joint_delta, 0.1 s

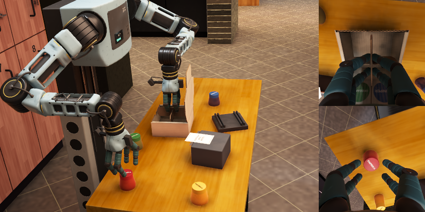R joints -52 39 37 130 54 -85 -71, 251 -418 80, 9 5 -100, 27 96 7, 46, tips 19 -31 131, 19 31 131, -19 31 131, -19 -31 131. L joints 60 19 -92 112 59 -89 8, 305 -13 89, 0 -2 -100, -7 100 -2, 0, tips 19 5 130, 19 -7 131, -19 -7 130, -19 6 130. Torso joints 791. Base. Camera 698 -1372 791, -28 85 -44, 96 28 -8

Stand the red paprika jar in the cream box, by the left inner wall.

R503500481486489517498499t500499500i500500500m500500500r500500500 L474498473466463538487500t500482489i500529481m500528482r500473482 B500500500
